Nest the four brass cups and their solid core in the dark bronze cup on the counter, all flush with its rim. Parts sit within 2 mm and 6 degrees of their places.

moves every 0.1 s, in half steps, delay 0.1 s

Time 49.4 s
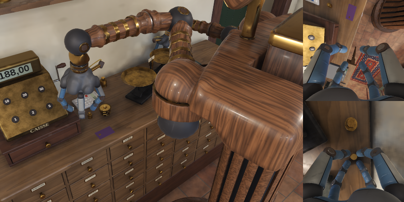C539 R526742665483599497523507597033t500474679i526500678m500526678r474500678e612664594 L437673450490599506598509520059t500540679i539500679m500461679r461500678e530608504

R512500500503500490500
R518500499504500487500e483484507
R522498501504500485500
R525498503504500485500r497501501
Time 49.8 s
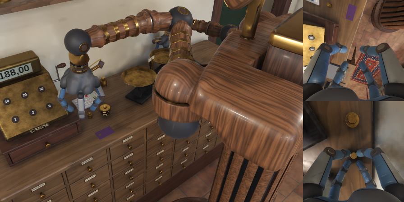C539 R529742666491600498523504597033t500474679i526500678m500526678r476500678e611660595 L437673450490599506598509520059t500540679i539500679m500461679r461500678e530608504

R525498503503500490500
R522498501501500492500r499500500
R516498500501500494500
R510498499
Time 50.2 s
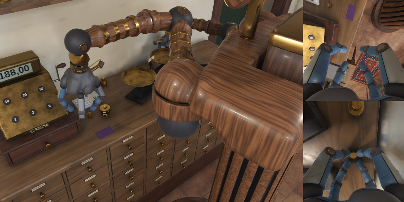C539 R535742667499600500524501597033t500474679i526500678m500526678r474500679e611659595 L437673450490599506598509520059t500540679i539500679m500461679r461500678e530608504

R506496497
hold
hold
R495498495
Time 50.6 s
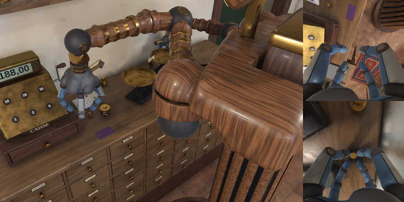C539 R536742667500600500524500597033t500474679i526500678m500526678r474500679e611659595 L437673450490599506598509520059t500540679i539500679m500461679r461500678e530608504

R491498491t500502500i498500500m500498500r503500500
R490496489t500508500i493500500m500493500r505500500
R492498489t500505500i490500500m500491500r505500500
Rt500505500i496500500m500496500r505500500
